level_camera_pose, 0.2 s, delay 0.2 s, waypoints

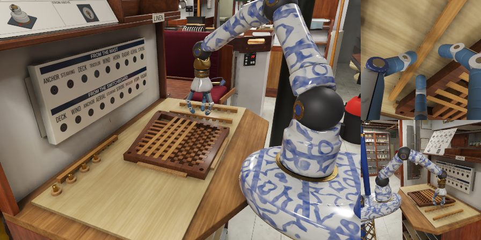R 82 432 1008, 0 100 -1, -39 0 -92, 42, tips 0 -15 147, 31 18 146, -31 18 147. Base. Camera 487, -1 43 90, 100 2 0
R520608502500600499461500408042t500500500i500500500m500500500 B500500500

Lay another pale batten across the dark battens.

R520613502500600499460499409042i501500499m500499500
